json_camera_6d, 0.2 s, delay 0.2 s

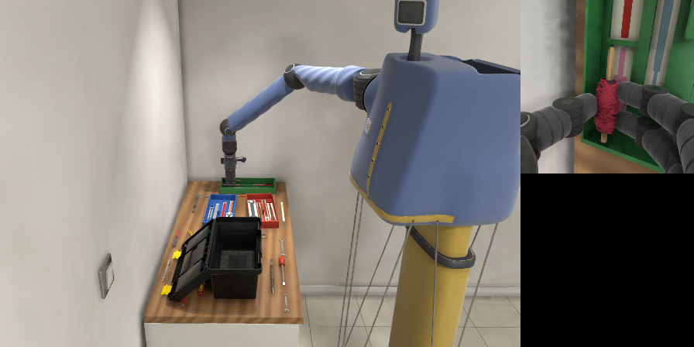R -162 26 2518, -2 68 74, 2 74 -68, 15, tips 0 -20 177, 15 18 178, -15 17 178. Base. Camera 1061, 1 -92 -39
{"arm": {"position": [-0.162, 0.026, 2.518], "rotation": [1.000, -0.003, 0.023, 0.017, 0.735, -0.678], "gripper": 0.015, "thumb": [0.000, -0.020, 0.177], "index": [0.015, 0.018, 0.178], "middle": [-0.015, 0.017, 0.178]}, "base": [0.000, 0.000, 0.000]}

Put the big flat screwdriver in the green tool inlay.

{"arm": {"position": [-0.162, 0.026, 2.518], "rotation": [1.000, -0.003, 0.023, 0.017, 0.735, -0.678], "gripper": 0.021, "thumb": [0.000, -0.023, 0.176], "index": [0.015, 0.022, 0.177], "middle": [-0.015, 0.022, 0.177]}, "base": [0.000, 0.000, 0.000]}
